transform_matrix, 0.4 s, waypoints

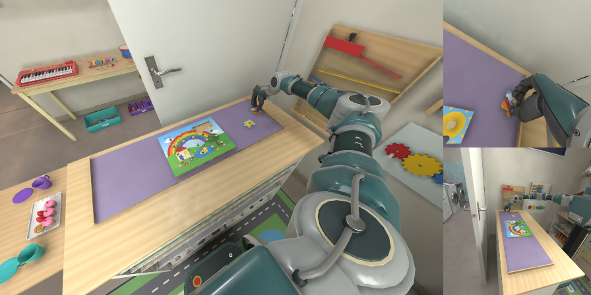R 596 -568 36, -1 1 -100, 98 -17 -1, 19, tips 15 30 124, 24 64 126, 6 64 125, -9 41 66, -21 39 59. Base. Camera 117 -46 539, 53 -32 -78, -53 -85 0
matrix: 0.173 0.985 -0.009 0.596 0.985 -0.172 0.013 -0.568 0.012 -0.011 -1.000 0.036; gripper: 0.019; thumb: 0.015 0.030 0.124; index: 0.024 0.064 0.126; middle: 0.006 0.064 0.125; ring: -0.009 0.041 0.066; little: -0.021 0.039 0.059
base: 0.000 0.000 0.000

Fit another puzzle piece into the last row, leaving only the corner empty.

matrix: 0.166 0.986 -0.007 0.597 0.986 -0.166 0.012 -0.568 0.011 -0.009 -1.000 0.029; gripper: 0.003; thumb: 0.015 0.037 0.124; index: 0.024 0.052 0.126; middle: 0.006 0.056 0.126; ring: -0.010 0.040 0.065; little: -0.022 0.040 0.059
base: 0.000 0.001 0.001
